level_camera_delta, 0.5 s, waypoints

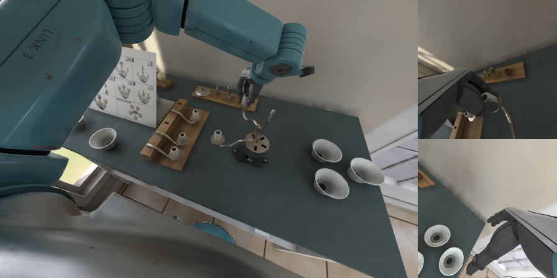R 527 197 198, 0 100 0, 35 0 94, 96, tips 15 -12 123, 21 106 124, 4 106 125. L 132 322 389, 1 100 -1, 27 -1 -96, 17, tips 16 -30 124, 21 -62 125, 3 -62 125. Base. Head 20 56. Camera 506, 0 83 56, 100 0 0

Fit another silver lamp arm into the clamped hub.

R500500500t500500500 L501509500503504499485t501485496i499509498m501505498 B500500500
